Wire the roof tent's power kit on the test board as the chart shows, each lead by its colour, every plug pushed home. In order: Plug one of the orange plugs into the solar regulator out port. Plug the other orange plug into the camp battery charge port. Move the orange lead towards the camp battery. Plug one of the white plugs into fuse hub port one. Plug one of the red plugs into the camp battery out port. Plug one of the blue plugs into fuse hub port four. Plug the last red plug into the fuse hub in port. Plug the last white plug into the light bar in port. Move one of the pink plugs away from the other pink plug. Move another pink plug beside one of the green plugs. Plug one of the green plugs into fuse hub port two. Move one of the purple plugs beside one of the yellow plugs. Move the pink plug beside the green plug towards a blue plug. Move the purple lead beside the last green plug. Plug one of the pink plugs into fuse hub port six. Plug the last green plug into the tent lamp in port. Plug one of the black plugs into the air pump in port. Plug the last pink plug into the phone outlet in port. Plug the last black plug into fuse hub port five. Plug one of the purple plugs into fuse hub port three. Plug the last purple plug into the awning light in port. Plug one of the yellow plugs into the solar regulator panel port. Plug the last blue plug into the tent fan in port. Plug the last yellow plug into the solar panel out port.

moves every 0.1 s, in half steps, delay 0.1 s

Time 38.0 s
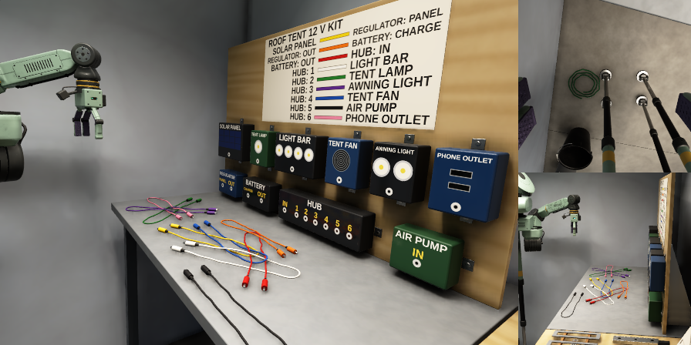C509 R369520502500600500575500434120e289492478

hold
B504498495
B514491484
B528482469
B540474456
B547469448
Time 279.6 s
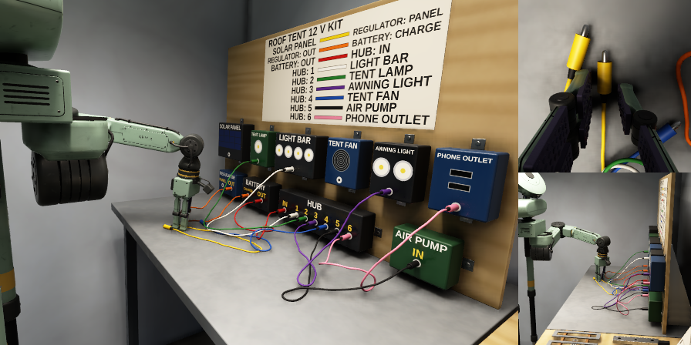C509 R446582490489599502523501597022e365509469

hold
hold
hold
hold
hold
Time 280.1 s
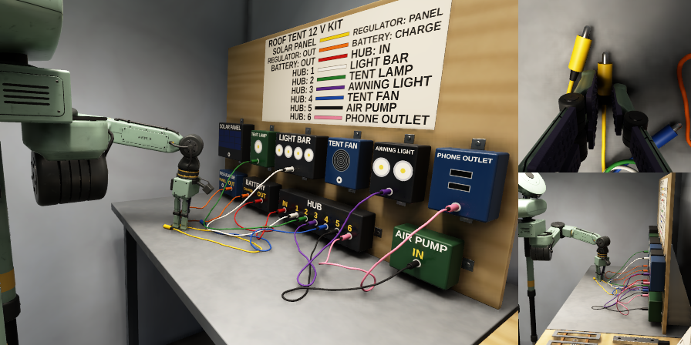C509 R445583490488599502523501597011e365509469

hold
R497488505
R493472511502504501500
R486448517500516500500
R483432522500530500500
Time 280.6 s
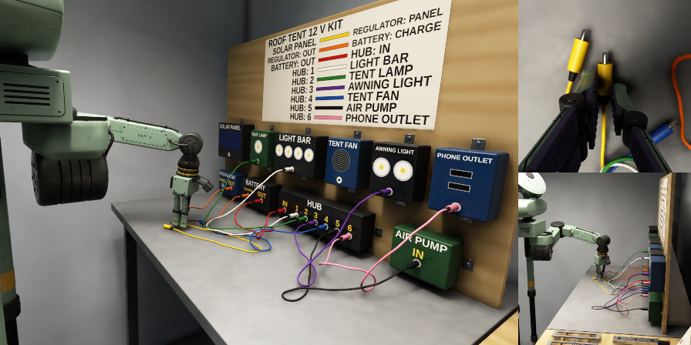C509 R445580491488599503524500597011e365508468

R485428527500546500500e487478483
R490436528500558500500e490482486
R494442529500566500500e493488490
R498448530500568500500e499496496
R504454534500568500500e502500501
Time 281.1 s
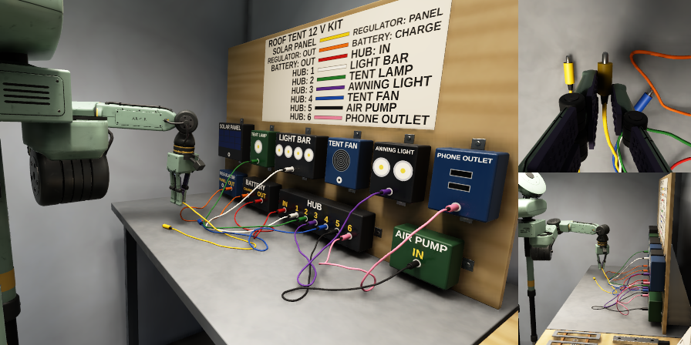C509 R441562498491599508566500575011e361503464

R509458537500568500500
R515464537502568499500
R520466538502568499500
R524470539500568500500e520506517
R525476541501566502500e524502518
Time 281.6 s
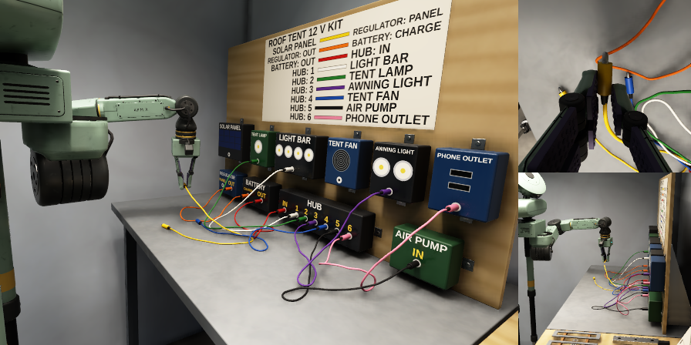C509 R445552507498599511597500524011e364505467

R530478545502568499500
R535482546502566499500
R537482547502562499500
R539484547502560499500e543506527
R532488538500544500500e535500519
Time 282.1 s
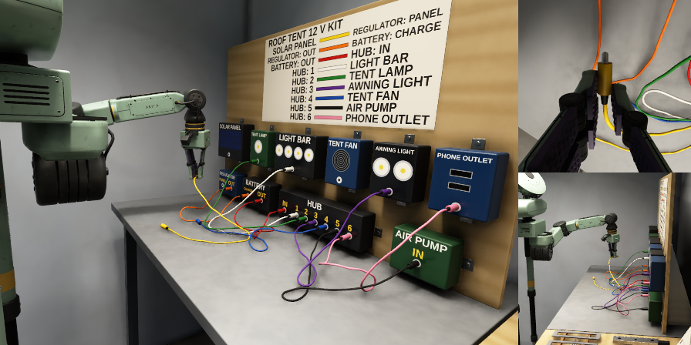C509 R453546519504599511594500466011e373508474

R522494525502528499500
R510496514
hold
R500500500500500500500
hold
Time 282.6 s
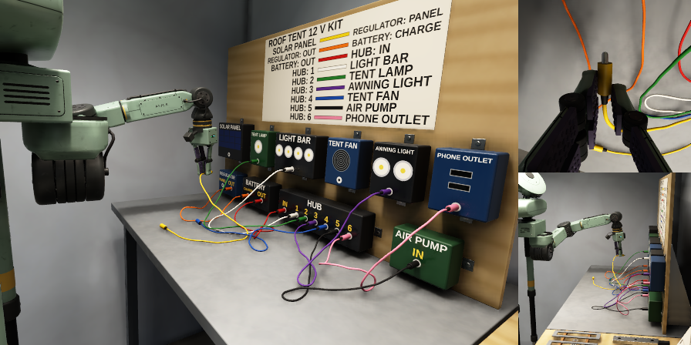C509 R457545524507599511587500450011e377508476

R500500500
hold
B500501500
B500507500
B501515500
B502523500
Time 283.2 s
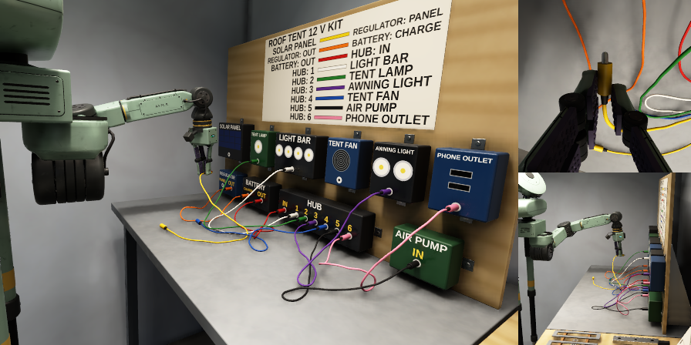C509 R456545525506599511587500450011e375508478

B502529500
B502534500
B503539500
B503540500
B503541499
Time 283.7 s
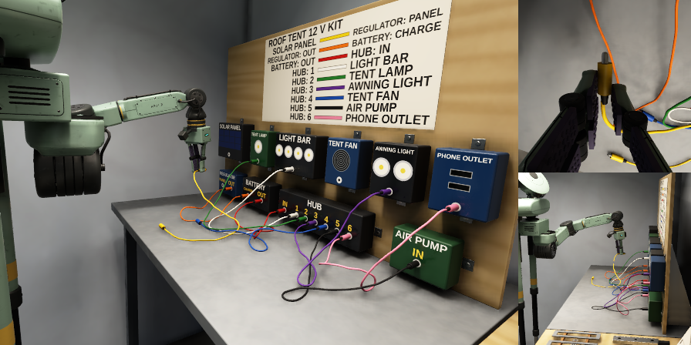C509 R449545538506599510587500450011e368508489

B502539499
B502537500
B502532500
B502526500
B502519500
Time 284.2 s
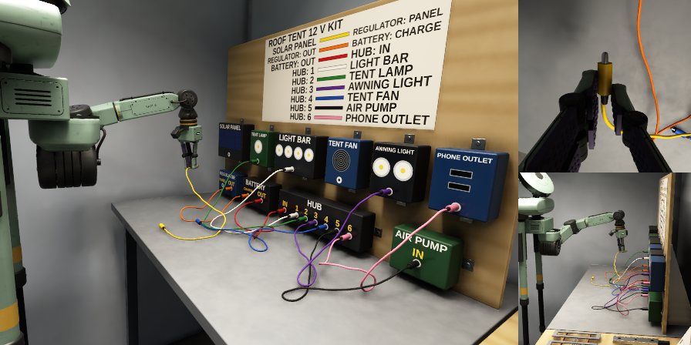C509 R437545556507599510587499450011e357508508

B501512500
hold
hold
hold
hold
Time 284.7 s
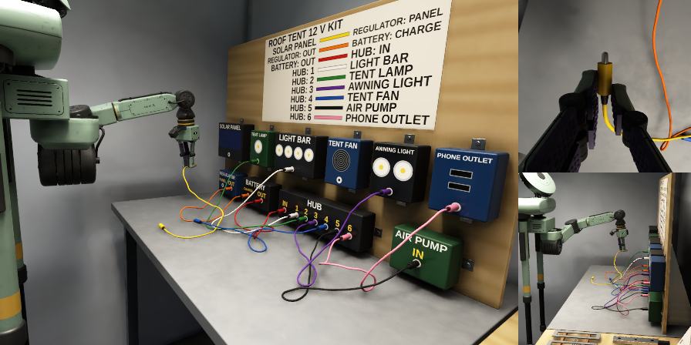C509 R435545559506599510587500450011e355508511

hold
hold
hold
R502508508500502500500
R503516518500506500500
R505530532500516500500
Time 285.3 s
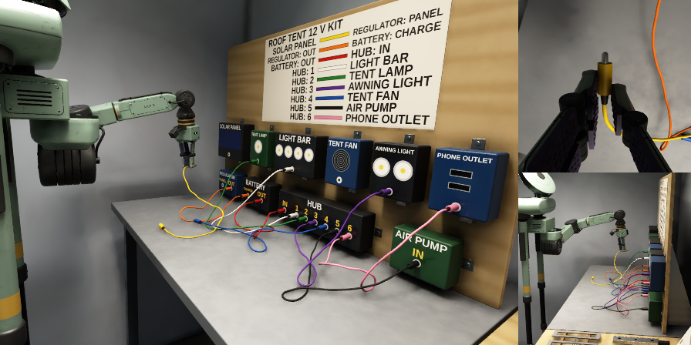C509 R436546560506599510586500449011e356509512

R509542545500524500500
R514552554500530500500
R519554557502534499500
R523554558502536499500e539528520
R529552556502534499500e542522517
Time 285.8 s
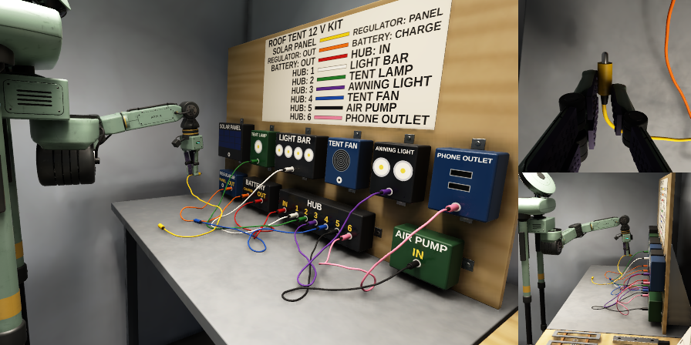C509 R439558573509599508571499430011e364517516

R539548553502528499500
R544544550504520501500
R544534541504510501500
R538524530
R529516521
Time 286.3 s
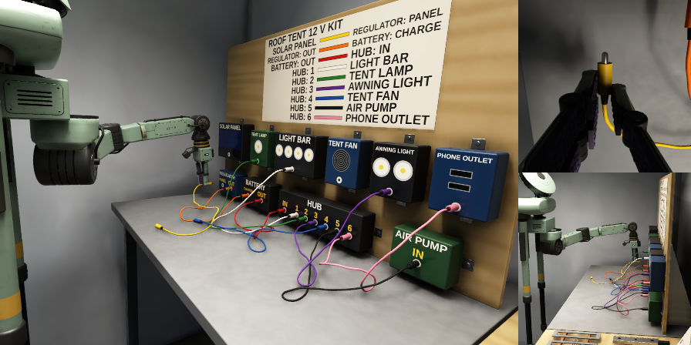C509 R449569585510599507557500418011e378522521

R519510513
R508504506
hold
hold
hold
